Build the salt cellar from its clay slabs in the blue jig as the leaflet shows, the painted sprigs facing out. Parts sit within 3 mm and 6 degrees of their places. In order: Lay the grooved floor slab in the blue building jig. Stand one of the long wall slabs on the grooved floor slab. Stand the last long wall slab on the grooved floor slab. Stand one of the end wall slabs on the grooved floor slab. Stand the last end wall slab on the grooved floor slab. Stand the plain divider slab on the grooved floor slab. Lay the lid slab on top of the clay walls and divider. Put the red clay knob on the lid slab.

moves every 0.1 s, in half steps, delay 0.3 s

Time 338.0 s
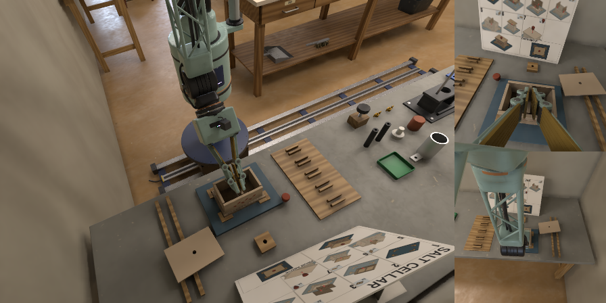C552 R494671346529575441410500456007e468490409

R500514500
R500512500
hold
hold
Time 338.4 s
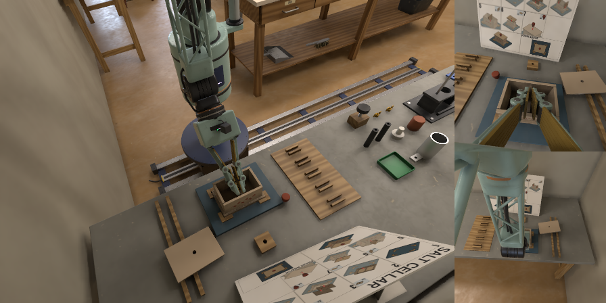C552 R494674346529575441410500456007e468492407

hold
hold
R500502500500500500517
hold
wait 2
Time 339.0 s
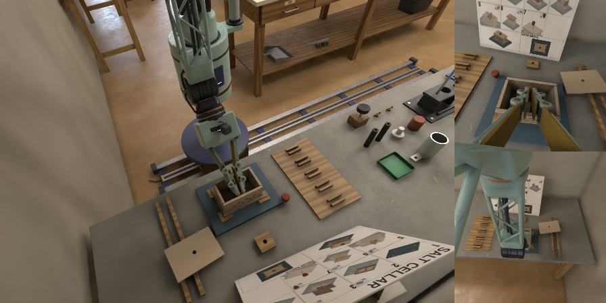C552 R494674346529575441410500456007e468493406

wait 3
R500498500
R500492500
R500486500
R500470500
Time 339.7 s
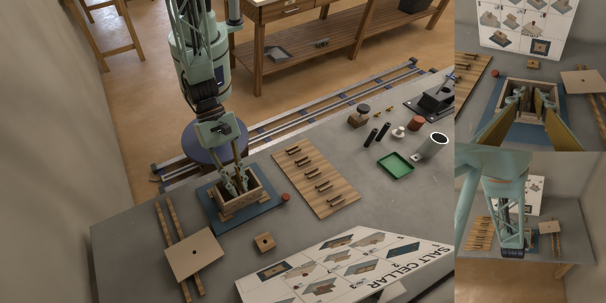C552 R494674346529575441410500456024e468493406

R500452500
R495436494500504500526
R488430484497514499500
R481436469494522496500
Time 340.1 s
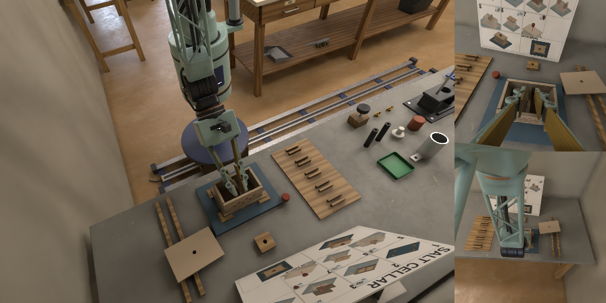C552 R494670346529575441410500456024e468488411

R475446463492526497500
R474466459490528498500
R479480466491524500500
R485496478493518499500
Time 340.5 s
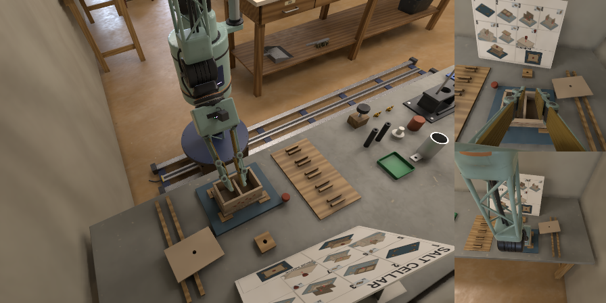C552 R491656342524573436406500466043e468478420

R492508488496510500500
R497512495
R499508498
R500502500498502501500
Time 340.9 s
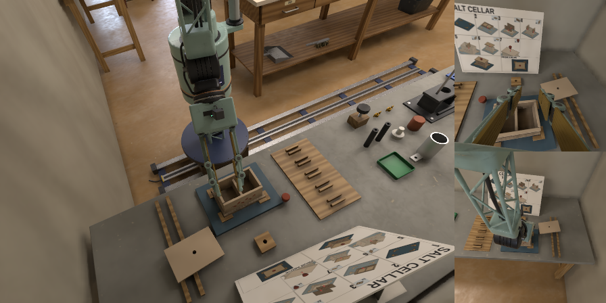C552 R486653336515570430402501480050e470479420

hold
hold
hold
R496502497500504500540
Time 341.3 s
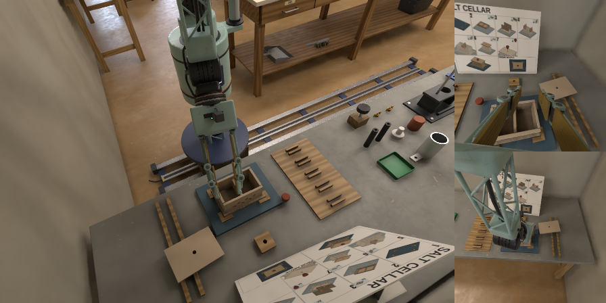C552 R486654336514569429402500481050e471480419

R494504492500508500540
R488508484498516501540
R483512475498524501540
R479516466496532502540
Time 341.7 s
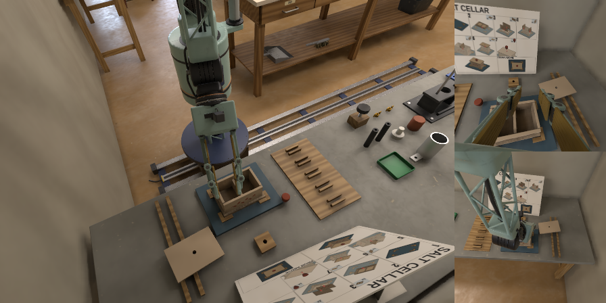C552 R486655335512569429401500483050e472481419

R474518459495538503540
R471518459495542503540
R471518459495542503530
R471518459495542504500
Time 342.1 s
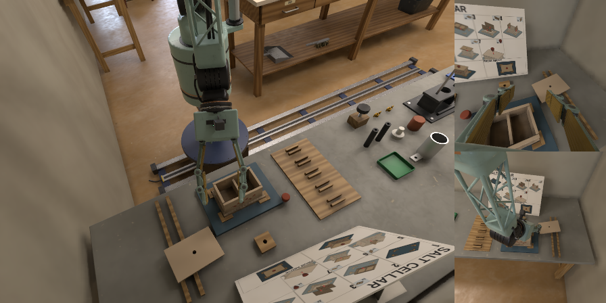C552 R481658327495568427400500507112e478485415

R471520459495542504500
R473520458494542505500
R472518460495542507500
R472518460496542506500
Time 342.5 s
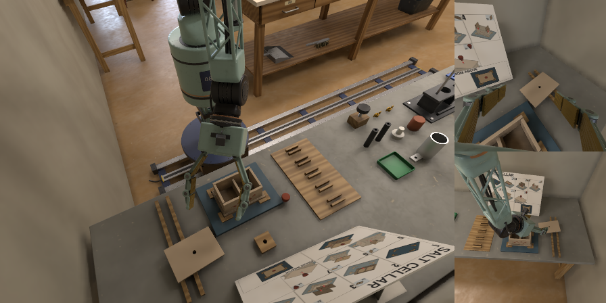C552 R474662318474566429406500535134e486492411

R472518460496542506500
R474518459495542504500
R474520459496540506500
R472520460496538506500
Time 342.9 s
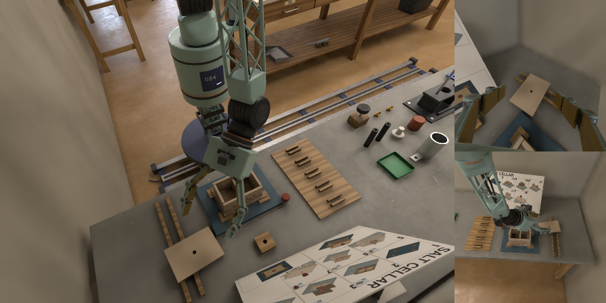C552 R469665311456564437418499557134e493502405

R475522463496536506500
R481524469495530504500
R485524478495522504500
R490520485497512504500
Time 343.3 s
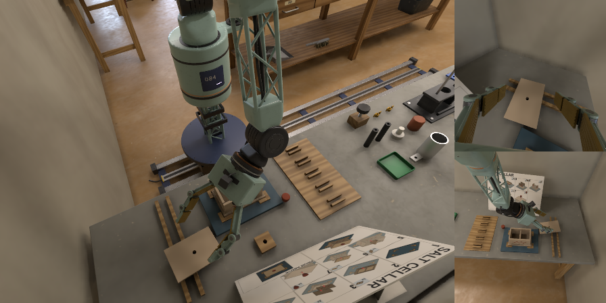C552 R463671302437561453439498579134e498514398

R494518492499506503500
R497510499
hold
hold
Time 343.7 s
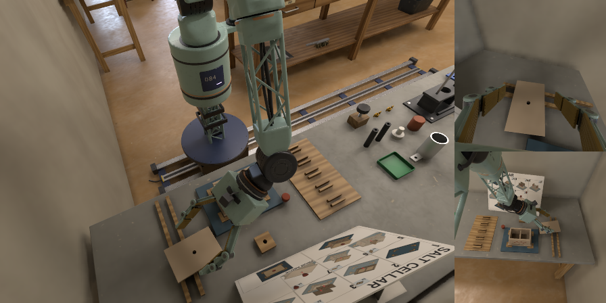C552 R461674300432560459446497584134e499523393

hold
R501508497
R499516498
R500528500
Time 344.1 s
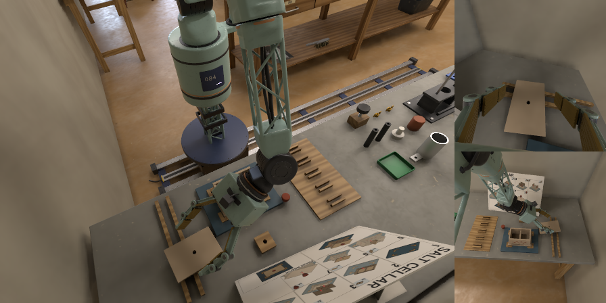C552 R461675300432560458446498584134e499523393

R500532500498500501500
R502528499
R500520500
hold
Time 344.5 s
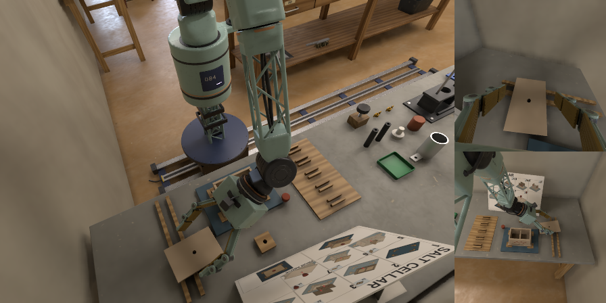C552 R461680300431559458446498584134e500527391

R500504500
hold
R500500500500498500460
R500500500500498500460
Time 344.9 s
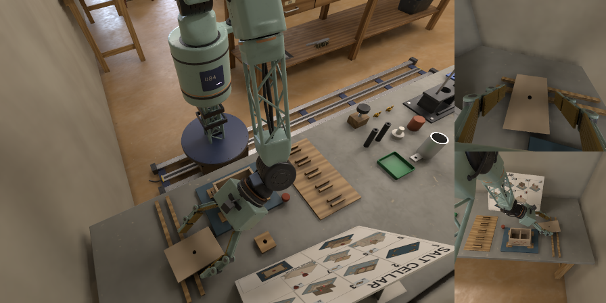C552 R461682299431559458446498584134e500530390

R500500500500500500460
R500500500500500500467
hold
hold
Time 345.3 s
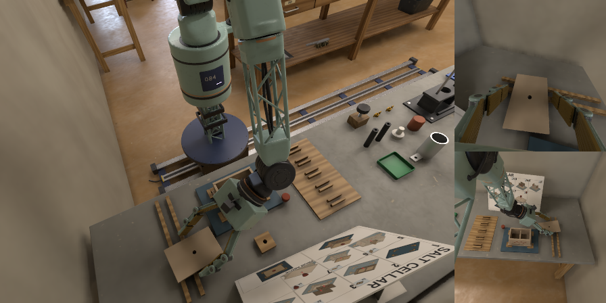C552 R461683299432559457446498584109e500530390

hold
R500498500
R500496500
R500488500
R500478500
R502460499
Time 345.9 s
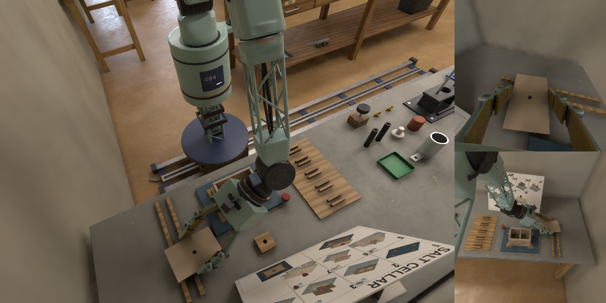C552 R461683300432559457446498584101e500529390

R502444499
R501440502
R499444503500502500500
R498460501
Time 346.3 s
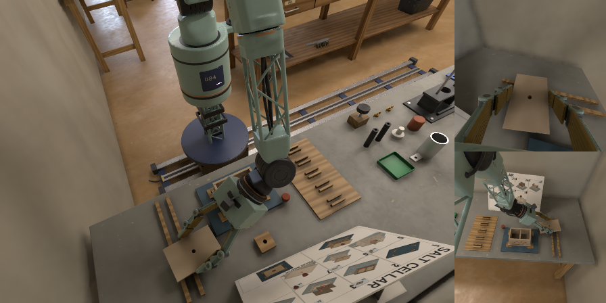C552 R461677299432559457445498584101e499524393

R500474500
R502490499
R502496499
hold
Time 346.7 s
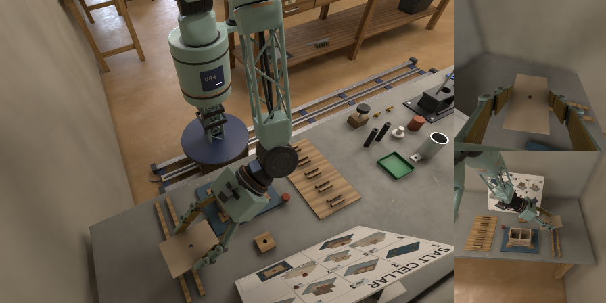C552 R461667300432560457446498584101e498517396

hold
R502490504
R504480509
R517472525501502497500
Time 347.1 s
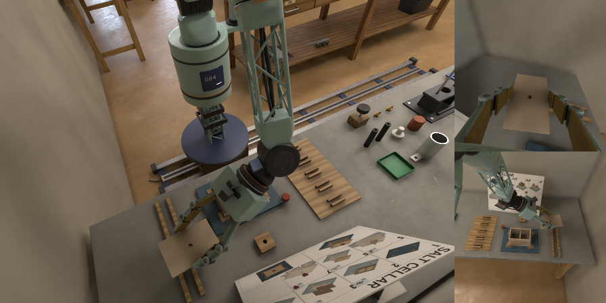C552 R461666299431559457446498584101e498517396

R531468541502504495500
R544470563504506494500
R554478578505508493500
R558488587507508492500
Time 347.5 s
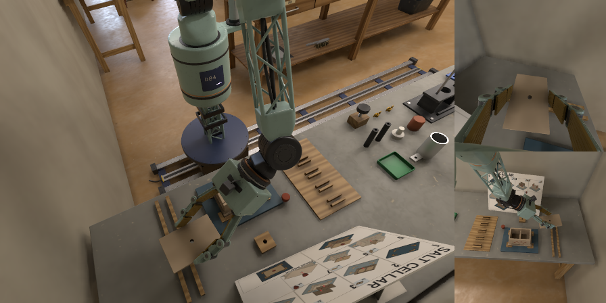C552 R464661304432560458446499584101e500511400

R561494588507508492500
R558498587507508492500
R560498587506510490500
R557502586506510490500
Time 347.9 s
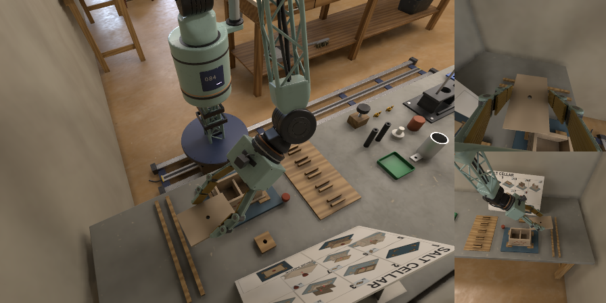C552 R476658321435565461449500586101e507502410

R555506582507508492500
R547508569505508493500
R538510555505506493500
R524516535
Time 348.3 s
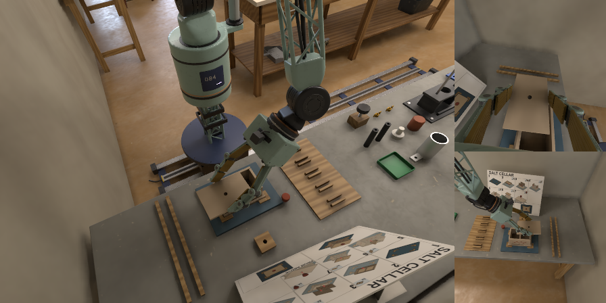C552 R488659339437570466453501588101e514497418

R512520521
R503516507
R501508502502502499500
hold
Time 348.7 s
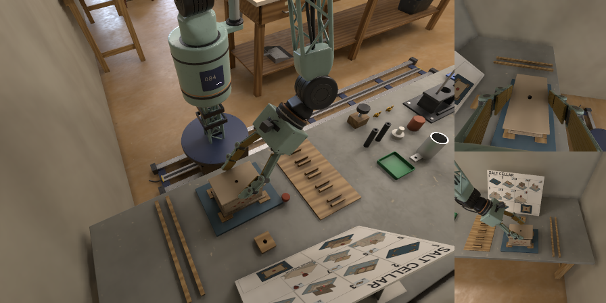C552 R494662347438572469455500589101e518496421

hold
hold
R501502502
R501508502
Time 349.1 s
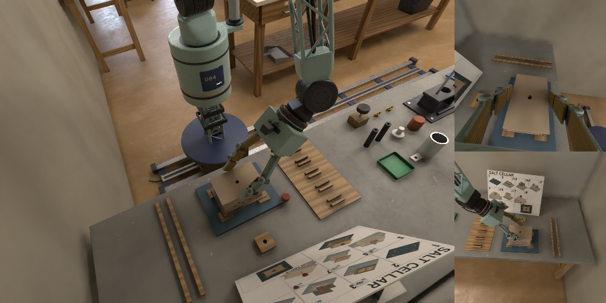C552 R494663347438573470456500590101e518497420

R501510502
R500510500
R502508499
R502508499
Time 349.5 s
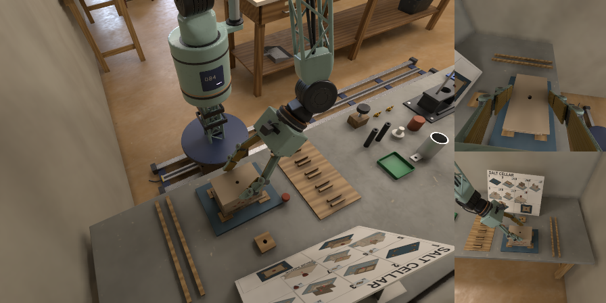C552 R494665347438573470456500590101e519498419

R500504500
hold
hold
R500502500500500500520
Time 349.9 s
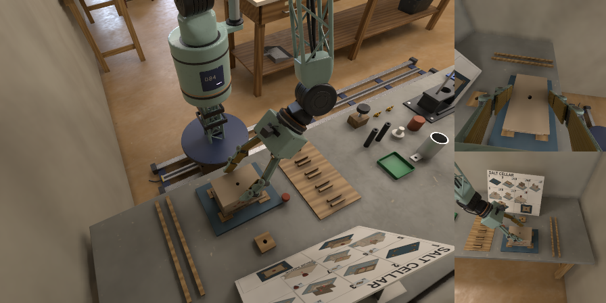C552 R494666347438573470456500590101e519499419

hold
hold
hold
hold
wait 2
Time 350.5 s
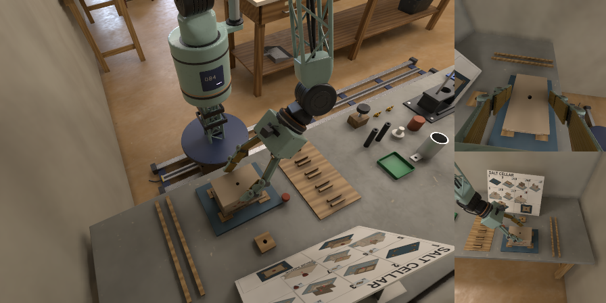C552 R494666347438573470456500590119e519499418

hold
R500494500
R500486500
R506476499500498500460
R521466498498492501460
R545468496497484504460
